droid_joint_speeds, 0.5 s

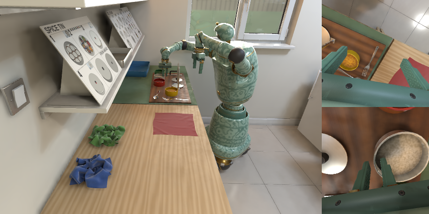R joints 117 44 -101 91 -115 103 -71, 594 -248 54, 0 0 -100, 100 -7 0, 22. L joints 146 44 -97 112 163 -120 110, 455 180 238, 0 0 -100, 0 100 0, 110. Torso joints 154. Base. Camera 984 1498 676, -18 -86 -47, -98 19 2

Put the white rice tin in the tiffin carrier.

[-0.01, 0.00, 0.00, 0.01, -0.01, -0.02, 0.02, 1.00, 0.00, 0.00, 0.00, 0.00, 0.00, 0.00, 0.00, 0.00, 0.000, 0.000, 0.000, 0.000]
